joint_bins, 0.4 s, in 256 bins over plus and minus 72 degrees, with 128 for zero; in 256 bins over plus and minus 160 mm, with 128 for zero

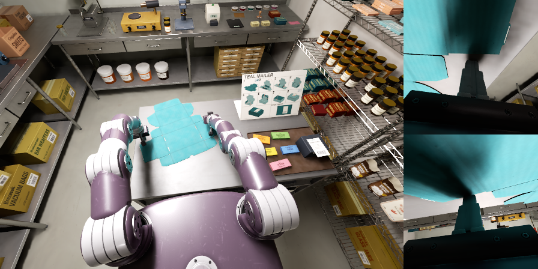R joints -3 94 27 10 16 1 -15, 729 -154 19, 74 4 -68, -4 100 1, 0. L joints 9 82 13 46 -1 26 1, 620 276 15, 23 4 -97, -15 99 1, 0. Torso joints 906. Base. Head -8 56. Camera 18 -6 890, 55 -8 -83, -14 -99 0

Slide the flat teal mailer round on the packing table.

131 110 109 189 129 127 127 0 126 123 132 134 128 127 128 0 129 128 128 128 128 128
